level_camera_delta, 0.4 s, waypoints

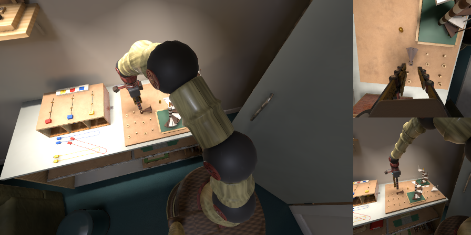R -218 752 527, 0 100 0, 38 0 -93, 34. Camera 876, 0 86 50, 100 0 0

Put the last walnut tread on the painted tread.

R498576504
